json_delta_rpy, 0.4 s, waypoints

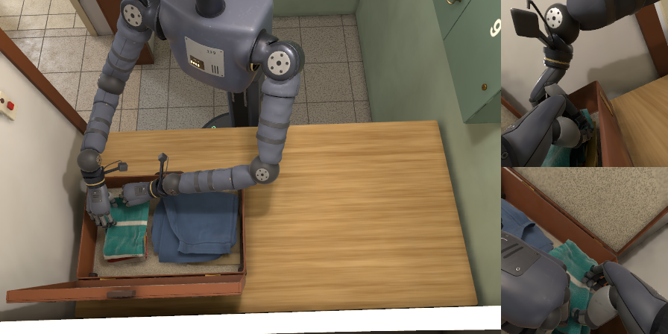R 609 -161 90, 10 10 -99, 87 48 14, 50, tips 15 15 124, 21 79 125, 4 79 125, -13 80 121, -28 82 109. L 524 -158 69, 16 -46 -87, -55 70 -47, 0, tips 15 -37 125, 17 -53 126, 6 -44 74, -10 -40 66, -22 -39 60. Base. Camera 693 432 1402, -31 -16 -94, -42 91 -2

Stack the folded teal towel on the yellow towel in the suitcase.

{"right": {"position": {"x": 0.0, "y": 0.0, "z": -0.1}, "grip": 0.51, "thumb": {"thumb_x": 0.0, "thumb_y": -0.5, "thumb_z": 0.0}, "index": {"index_x": 0.0, "index_y": 0.2, "index_z": -0.3}, "middle": {"middle_x": 0.0, "middle_y": -0.1, "middle_z": 0.0}, "ring": {"ring_x": -0.1, "ring_y": 0.1, "ring_z": 0.0}, "little": {"little_x": 0.1, "little_y": 0.2, "little_z": 0.0}}, "left": {"position": {"x": -1.0, "y": 1.8, "z": -0.1}, "thumb": {"thumb_x": 2.2, "thumb_y": -21.6, "thumb_z": -8.3}, "index": {"index_x": 3.2, "index_y": 20.3, "index_z": -8.4}, "middle": {"middle_x": 0.0, "middle_y": 0.0, "middle_z": -3.0}, "ring": {"ring_x": 0.0, "ring_y": 0.0, "ring_z": -3.0}, "little": {"little_x": 1.2, "little_y": -1.2, "little_z": -3.4}}}
